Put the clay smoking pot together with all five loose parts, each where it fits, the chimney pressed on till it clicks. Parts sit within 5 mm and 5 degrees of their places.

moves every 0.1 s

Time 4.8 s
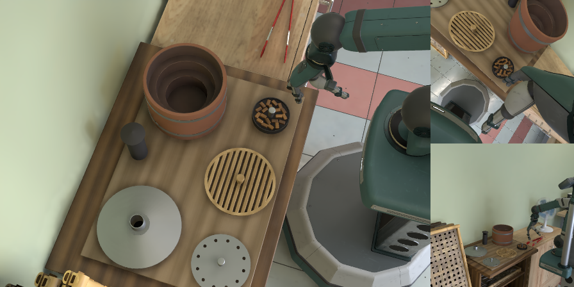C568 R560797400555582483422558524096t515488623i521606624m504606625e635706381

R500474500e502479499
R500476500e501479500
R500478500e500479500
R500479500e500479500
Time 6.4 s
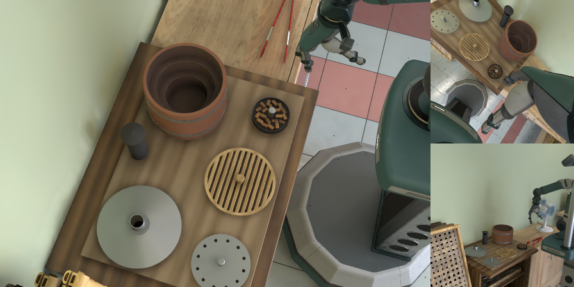C568 R560758400555582483422558524096t515488623i521606624m504606625e635669381

R500480500e500479500
R500479500e500479500
R500480500e500479500
R500479500e500479500
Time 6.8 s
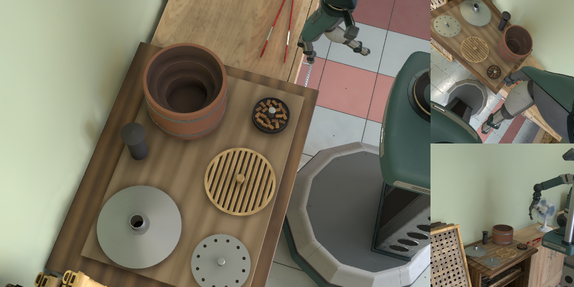C568 R560749400555582483422558524096t515488623i521606624m504606625e635660381

R500479500e500479500
R500478500e500479500
R500479500e500479500
R500479500e500479500
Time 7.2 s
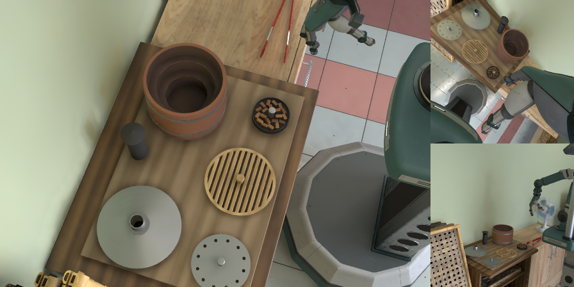C568 R560741400555582483422558524096t515488623i521606624m504606625e635651381

R500480500e500479500
R500480500e500479500
R500479500e500479500
R500479500e500479500
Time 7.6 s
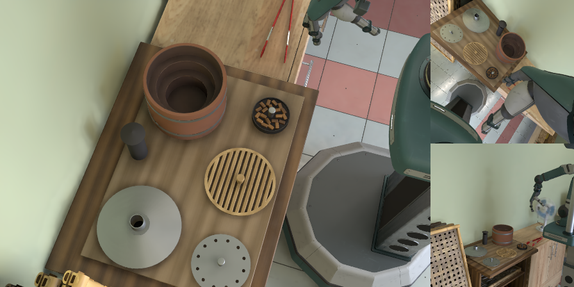C568 R560732400555582483422558524096t515488623i521606624m504606625e635642381

R500480500e500479500
R500479500e500479500
R500480501e499479500
R500483501e498479500
